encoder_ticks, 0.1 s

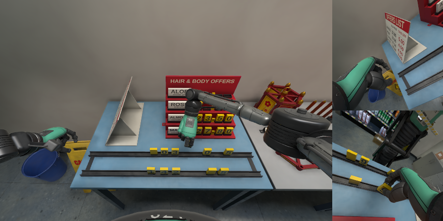R joints 64 20 -85 57 100 -96 -128, 423 -109 106, 0 -1 -100, -96 27 -1, 6, tips 16 38 123, 23 59 125, 6 59 125, -10 41 59, -21 40 53. L joints 58 102 -91 128 39 -33 55, 346 378 186, 0 0 -100, -100 0 0, 5, tips 15 -39 124, 21 -82 125, 6 -37 72, -10 -40 66, -22 -39 60. Torso joints 427. Base. Head 0 46. Camera 82 0 668, 69 0 -72, 0 -100 0
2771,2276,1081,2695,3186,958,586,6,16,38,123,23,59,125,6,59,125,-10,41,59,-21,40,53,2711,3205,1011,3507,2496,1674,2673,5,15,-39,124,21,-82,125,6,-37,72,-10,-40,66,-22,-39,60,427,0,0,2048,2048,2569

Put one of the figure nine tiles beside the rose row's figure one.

2764,2327,1140,2697,3222,1003,709,0,18,55,116,22,50,122,6,49,121,-10,42,57,-21,41,51,2711,3206,1011,3508,2496,1674,2673,5,15,-39,124,21,-82,126,6,-37,72,-10,-41,65,-21,-39,60,427,0,0,2048,2048,2569
